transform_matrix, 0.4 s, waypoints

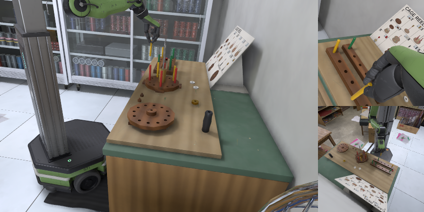R 428 -234 917, 1 1 -100, 97 -25 0, 0, tips 15 39 124, 24 56 126, 6 50 125, -10 42 57. Base. Camera -275 -1229 1169, 55 69 -48, 80 -59 7
matrix: 0.250 0.968 0.006 0.428 0.968 -0.250 0.008 -0.234 0.009 0.004 -1.000 0.917; gripper: 0.000; thumb: 0.015 0.039 0.124; index: 0.024 0.056 0.126; middle: 0.006 0.050 0.125; ring: -0.010 0.042 0.057
base: 0.000 0.000 0.000

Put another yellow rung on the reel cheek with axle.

matrix: 0.379 0.925 -0.005 0.346 0.925 -0.379 0.006 -0.284 0.004 -0.007 -1.000 0.922; thumb: 0.017 0.047 0.121; index: 0.022 0.049 0.124; middle: 0.006 0.051 0.125; ring: -0.011 0.043 0.056
